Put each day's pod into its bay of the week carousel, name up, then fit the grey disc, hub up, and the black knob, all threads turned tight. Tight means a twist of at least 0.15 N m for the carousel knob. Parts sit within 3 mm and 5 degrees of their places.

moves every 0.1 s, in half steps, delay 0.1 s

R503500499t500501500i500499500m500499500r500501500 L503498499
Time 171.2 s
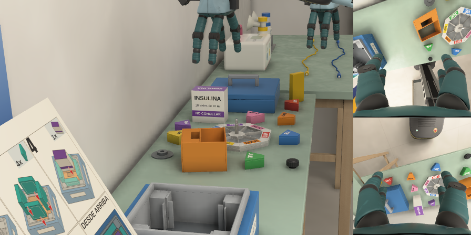C517 R596572646500600500451500413112t519434631i519566631m481566631r481434631e665505677 L518561563500600500549500587112t519566631i519434631m481434631r481566631e552517495

R501506507501484503500t500512500i500488500m500488500r500512500
R497514519503460504500
R493528537505428507500t500511500i500489500m500489500r500511500
R488540550508400511500t500510499i500490499m500490499r500510499
R486550563512380511500t500511500i500490500m500490500r500510500
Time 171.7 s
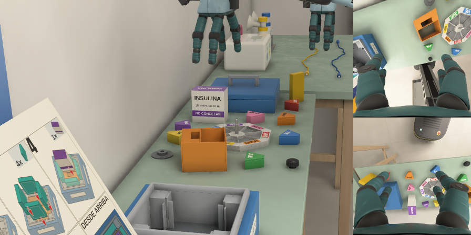C517 R594576651497600501479501402088t519448631i519552631m481552632r481448632e666509679 L518561563500600500549500587112t519566631i519434631m481434631r481566631e552517495

R486554567516370513500t500511500i500489500m500489500r500511500
R485554569521366511500t500512500i500489500m500489500r500511500 L503500499
R485554569523364512500t500512500i500489500m500489500r500511500
R485556569527364509500t500505500i500489500m500489500r500511500
R485556569529364508500t500505500i500496500m500496500r500504500
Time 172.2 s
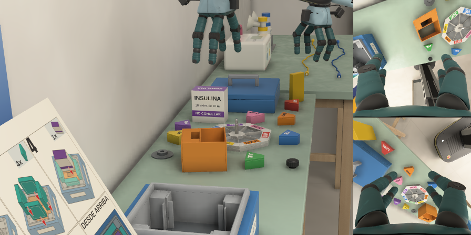C517 R591586664486599506561513422055t519465631i519537631m481537631r481463631e670518683 L518561563500600500549500587112t519566631i519434631m481434631r481566631e552517495

R485556571533364505500i500495500m500495500r500505500e521550513
R485556571536364505500t500506499i500494499m500494499r500506499e515546510
R485558571538366504500t500513497i500481496m500481496r500519496e516540508
R485558569541366503500t500499500i500499500m500499500r500501500
R485558569544368502500t500496501
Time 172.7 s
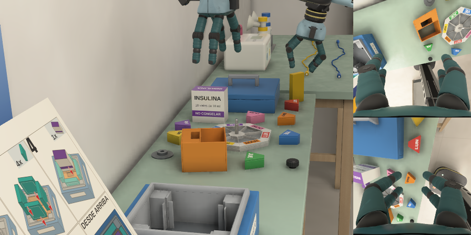C517 R587596676477597510597523494034t519475630i519525630m481525630r481475630e673525684 L518561563500600500549500587112t519566631i519434631m481434631r481566631e552517495

R485558569547368501500
R485558569550370498500
R485560571553370497500e503534504
R485556564551382497500e498538504
R487550556546396498500e495530502
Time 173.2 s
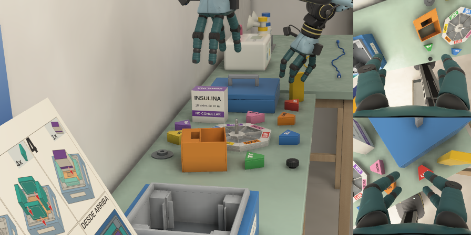C517 R583608690467593515564511576047t519468631i519531631m481531631r481469631e674530685 L518561563500600500549500587112t519566631i519434631m481434631r481566631e552517495

R492540543537420498500e493518501
R494532530528444498500e493512501
R496524516516466499500
R498518508
R502514501
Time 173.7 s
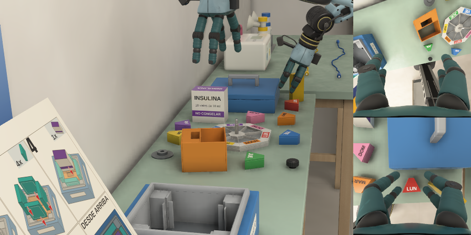C517 R581616697461590517523492597047t519468631i519532631m481532631r481468631e673535685 L518561563500600500549500587112t519566631i519434631m481434631r481566631e552517495

R502506501502498501500
hold
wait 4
R504498497
hold
hold
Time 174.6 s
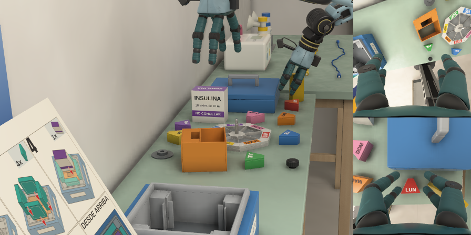C517 R581617697460590517522491597047t519468631i519532631m481532631r481468631e673535685 L518561563500600500549500587112t519566631i519434631m481434631r481566631e552517495

R502498496
hold
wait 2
R501518498
R502536501
R502552501
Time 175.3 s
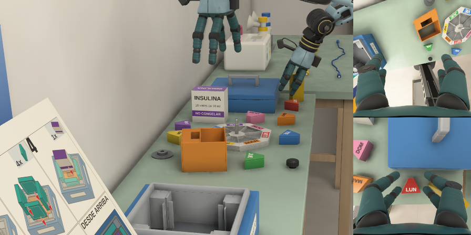C517 R581618697460590517522491597047t519468631i519532631m481532631r481468631e673535685 L518561563500600500549500587112t519566631i519434631m481434631r481566631e552517495

R501554498
R501546498
R502536496t500501500i500499500m500499500r500501500
R503522499t500503499i500495499m500495499r500505499
R503514499t500501500i500499500m500499500r500501500
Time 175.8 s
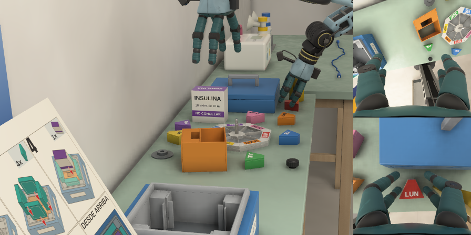C517 R581627697461590517522491597045t519469631i519531631m481531631r481469631e669538685 L518561563500600500549500587112t519566631i519434631m481434631r481566631e552517495

Rt500503499i500495499m500495499r500505499
Rt500501500i500501500m500501500r500499500
hold
Rt500504500i500496500m500496500r500504500
hold
Rt500504500
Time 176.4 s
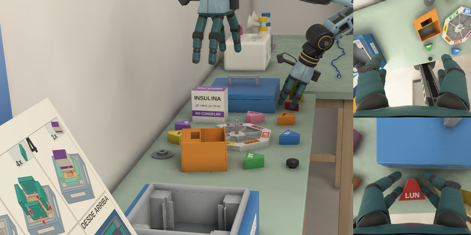C517 R582628698460590517522491597037t519474631i519527631m481527631r481473631e669539685 L518561563500600500549500587112t519566631i519434631m481434631r481566631e552517495

Rt500501500
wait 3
R501492498
R501482498
R502462496
R502444496
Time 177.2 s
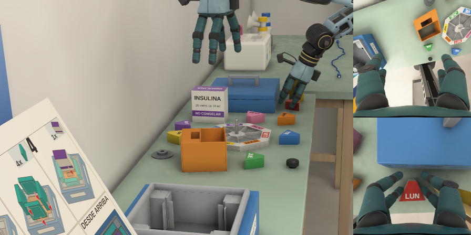C517 R581628698460590517522491597033t519475631i519525631m481526631r481473631e669539685 L518561563500600500549500587112t519566631i519434631m481434631r481566631e552517495

R502440496
R501446498
R501464498
hold
hold
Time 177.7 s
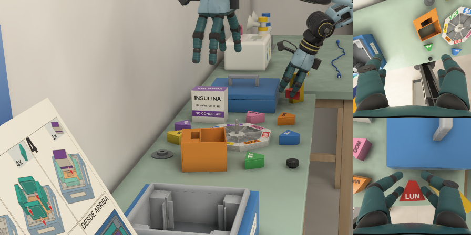C517 R581618697460590517522491597033t519475631i519525631m481526631r481474631e673536685 L518561563500600500549500587112t519566631i519434631m481434631r481566631e552517495

hold
hold
R493476483
R481458461500502500500
R459446426
R441450394
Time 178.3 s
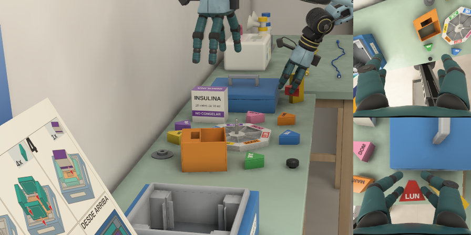C517 R580614695460590517523491597033t519475631i519525631m481526631r481474631e672535685 L518561563500600500549500587112t519566631i519434631m481434631r481566631e552517495

R426462371e409480490
R420474361501502498500e390482483
R416482355e383482475
R416490355500502500500e377490465
R419496354e375498455
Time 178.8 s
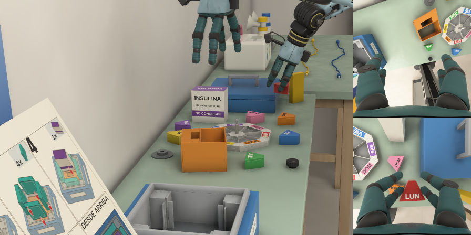C517 R567608673461590518524491597033t519475631i519524631m481526631r481474631e658532683 L518561563500600500549500587112t519566631i519434631m481434631r481566631e552517495

R419500354497502501500e374504443
R420504352e377510433
R420508357e379514421
R429510370
R440512392499500502500
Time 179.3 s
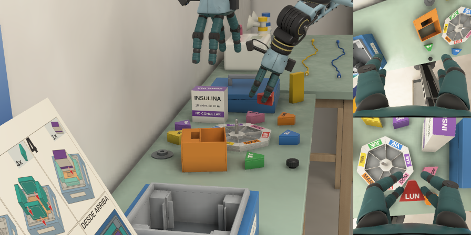C517 R549609643462591518525491596033t519475631i519524631m481526631r481474631e630532669 L518562563500600500549500587112t519566631i519434631m481434631r481566631e552517495

R459512421
R474512449
R487512473
R495512488
R500510496
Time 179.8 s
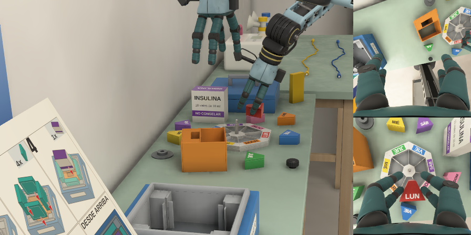C517 R542611630462591518525491596033t519475631i519524631m481526631r481474631e622535662 L518561563500600500549500587112t519566631i519434631m481434631r481566631e552517495

hold
hold
hold
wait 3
R505498503
hold
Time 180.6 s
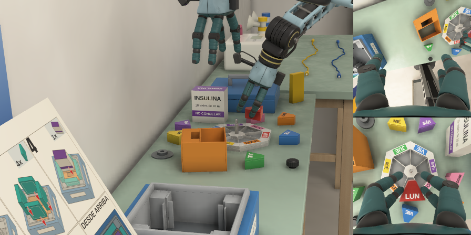C517 R542612629462591518525492596033t519475631i519524631m481526631r481474631e621536661 L518561563500600500549500587112t519566631i519434631m481434631r481566631e552517495

hold
R504500502
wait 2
R502512501500502500500
R502524501
R500538500
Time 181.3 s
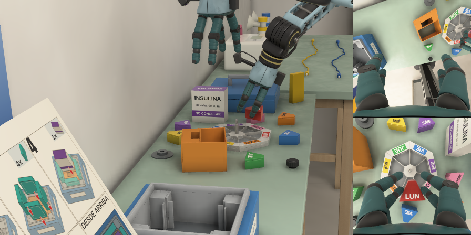C517 R542613629462591518525492596033t519475631i519524631m481526631r481474631e622536662 L518561563500600500549500587112t519566631i519434631m481434631r481566631e552517495

R500546500
R500546500
R500540500
R502532501500500500500
R502526501
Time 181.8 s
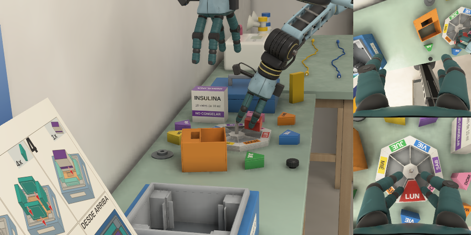C517 R541621629462591518526492596033t519475631i519524631m481526631r481474631e620541660 L518562563500600500549500587112t519566631i519434631m481434631r481566631e552517495

R502522501
R502520501
Rt500498500i500502500m500500499r500500499
Rt500496500i500505500m500503500r500497500
Rt500494500i500507500m500505500r500495500
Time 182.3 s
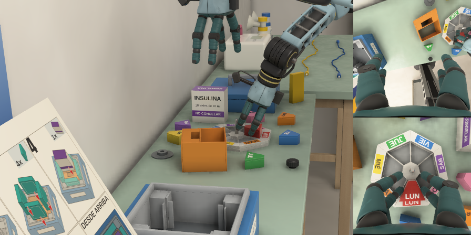C517 R541626630462591518526492596035t519474631i519525631m481527631r481473631e620543659 L518562563500600500549500587112t519566631i519434631m481434631r481566631e552517495

hold
hold
hold
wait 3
R507480499 L513516506496478503500t500488500i500512500m500512500r500488500
R510458498 L521538513491454504500
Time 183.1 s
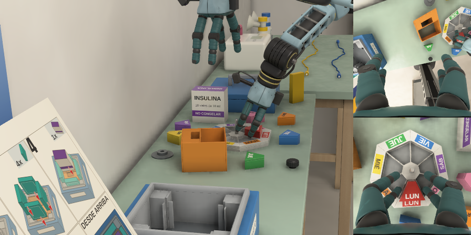C517 R541626630462591518526492596046t519469631i519531631m481531631r481469631e620543659 L518562563500600500549500587112t519566631i519434631m481434631r481566631e552517495

R510434498 L533564523485426508500t500489500i500511500m500511500r500489500
R512420504499500497500 L541584530481404511500t500489499i500510499m500510499r500490499
R525414535494500486500 L548596533480390517500t500489500i500511500m500511500r500489500
R538416566486500470500 L550602534480384521500t500489500i500511500m500511500r500489500e487508561
R548426587481500461500 L550604534480382526500t500488500i500512500m500512500r500488500
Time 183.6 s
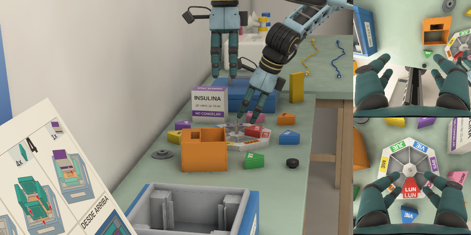C517 R543615630463591518526492596046t519469631i519531631m481531631r481469631e622537662 L523573566498599490505510599081t519548631i519450631m481450631r481550631e551519500

R549436590480500459500 L550604534481384529500t500495500i500511500m500511500r500489500
R542456573483500467500 L550604534484384532500t500495500i500504500m500504500r500496500
R532474552486500475500 L550606534484386537500t500497500i500505500m500505500r500495500
L548606533486386540500t500491499i500511499m500511499r500489499
R512496513496500491500 L547606531487390543500t500498500i500503500m500503500r500497500
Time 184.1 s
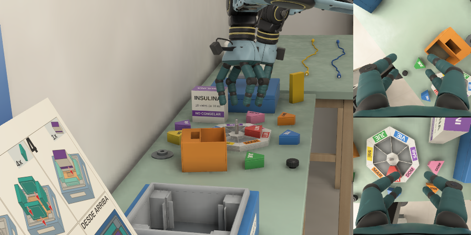C517 R552603646486599507525497597046t519469631i519531631m481531631r481469631e630533669 L533596574493596471426514566057t519536631i519463631m481463631r481537631e548523518

L542598528490402542500t500489498i500516497m500516497r500484497
L537584523492418538500t500503500i500497500m500497500r500503500
L528564516495440529500e510532561
L520546510496460521500e510518543
L512530504e505516525
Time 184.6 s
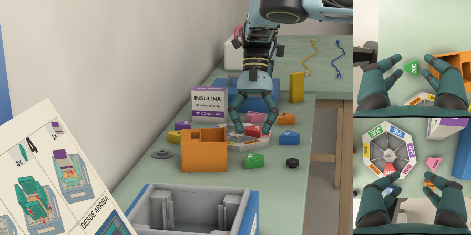C517 R552603647489599505524498597046t519469631i519531631m481531631r481469631e630533669 L539612578490591460401496517047t519533631i519469631m481469631r481531631e549530530

L506520501e504510515
hold
L503506499
hold
hold
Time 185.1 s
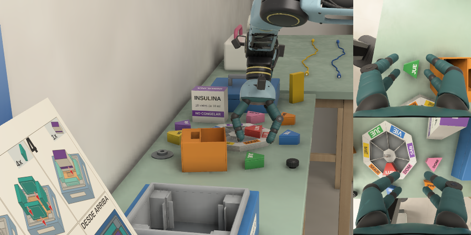C517 R552603647489599505524497597046t519469631i519531631m481531631r481469631e630532669 L540616579489590458401492507054t519535631i519465631m481465631r481535631e550531534

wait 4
R501500498 L504498497
hold
hold
R501498498
hold
L501498498
hold
L501508498
L502524496
